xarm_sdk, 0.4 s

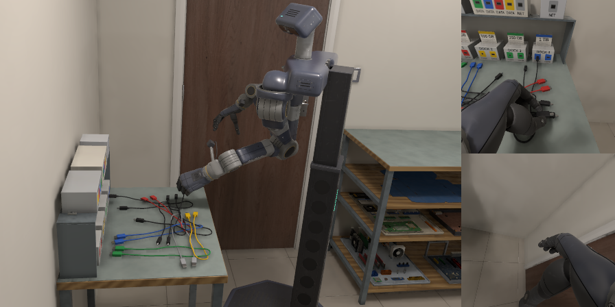R 390 -280 133, 0 0 -100, 100 0 0, 96, tips 15 -12 123, 21 106 124, 4 106 125, -13 107 122, -28 104 102. L 384 254 56, 45 -42 -78, -69 -73 0, 0, tips 15 -36 125, 16 -59 126, 7 -45 65, -10 -42 57, -22 -41 52. Base. Camera -224 1760 834, 26 -90 -36, -95 -30 8
right.set_servo_cartesian([389.7, -279.6, 132.9, 180.0, -0.1, 90.0])
right.set_gripper_position(850)
right.move_thumb(14.9, -12.0, 123.1)
right.move_index(21.1, 105.7, 124.2)
right.move_middle(4.0, 106.3, 125.3)
right.move_ring(-12.5, 106.7, 121.6)
right.move_little(-28.2, 104.4, 102.2)
left.set_servo_cartesian([383.6, 253.8, 56.0, -179.6, -38.3, -43.6])
left.set_gripper_position(4)
left.move_thumb(14.6, -36.4, 124.8)
left.move_index(15.6, -58.8, 126.1)
left.move_middle(6.7, -44.9, 65.0)
left.move_ring(-9.6, -42.3, 57.5)
left.move_little(-21.6, -41.0, 52.2)
base.move(0.0, 0.0, 0.0)

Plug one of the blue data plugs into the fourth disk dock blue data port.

right.set_servo_cartesian([389.7, -279.8, 133.1, 180.0, -0.1, 90.0])
left.set_servo_cartesian([370.0, 215.4, 39.6, -179.6, -37.8, -60.5])
left.set_gripper_position(0)
left.move_thumb(16.6, -45.4, 121.8)
left.move_index(16.6, -49.4, 123.1)
left.move_middle(6.7, -44.9, 65.1)
left.move_ring(-9.7, -42.5, 57.4)
left.move_little(-21.0, -40.2, 52.0)
base.move(0.2, 0.1, 0.0)
